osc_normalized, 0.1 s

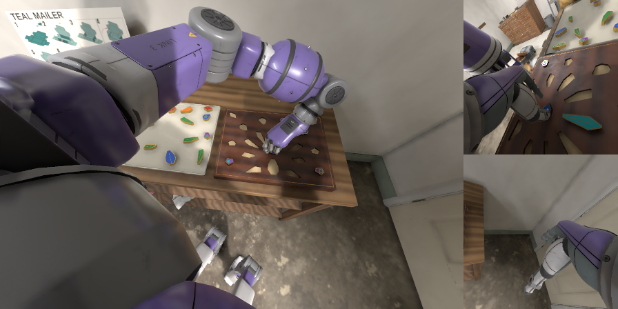R 402 -360 341, 1 0 -100, 99 -17 1, 96, tips 15 -12 123, 21 106 124, 4 106 125, -13 107 122. L 436 93 64, 0 0 -100, 95 -32 0, 19, tips 15 -23 125, 15 -68 126, 7 -45 64, -10 -43 57. Base. Head 37 62. Camera 136 39 519, 38 29 -88, 61 -79 0

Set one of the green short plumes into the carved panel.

[0.000, 0.000, 0.000, 0.000, 0.000, 0.000, -1.00, 0.000, 0.000, 0.000, 0.000, 0.000, 0.000, 0.000, 0.000, 0.000, 0.000, 0.000, 0.000, -0.066, 0.099, 0.011, 0.001, -0.002, 0.061, 0.44, 0.000, -0.009, 0.000, 0.000, 0.000, 0.000, -0.003, 0.003, 0.012, 0.000, 0.002, 0.009, 0.000, 0.000, 0.000, 0.000, 0.000]
